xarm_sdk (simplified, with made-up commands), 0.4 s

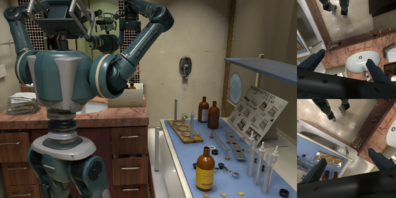R 384 -114 1375, 0 10 -100, 28 95 9, 110. L 347 231 1414, 0 0 -100, 0 100 0, 110. Base. Camera -778 -781 1462, 87 41 -28, 43 -90 0
right.set_servo_cartesian([383.5, -113.5, 1375.3, 174.7, -1.7, 163.6])
right.set_gripper_position(850)
left.set_servo_cartesian([346.6, 231.3, 1413.8, -179.9, 0.1, -179.9])
left.set_gripper_position(850)
base.move(0.0, 0.0, 0.0)

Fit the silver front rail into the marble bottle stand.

right.set_servo_cartesian([441.0, -209.7, 1324.6, 171.7, -8.6, 130.9])
left.set_servo_cartesian([346.4, 230.8, 1414.2, -180.0, 0.0, -179.9])
